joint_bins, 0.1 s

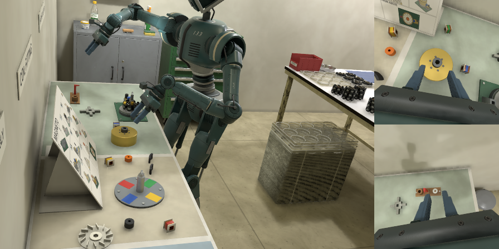R joints 117 79 -116 123 -119 69 63, 479 -372 1086, 59 -15 -79, -23 -97 1, 26. L joints 29 40 -33 114 -144 77 26, 519 197 963, 58 -18 -79, -30 -96 0, 52. Torso joints 460. Base. Camera 1313 1437 1649, -60 -68 -42, -78 61 14

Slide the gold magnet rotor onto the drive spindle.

128 128 128 128 128 128 128 61 129 125 126 122 126 125 126 121 128 128 128 128
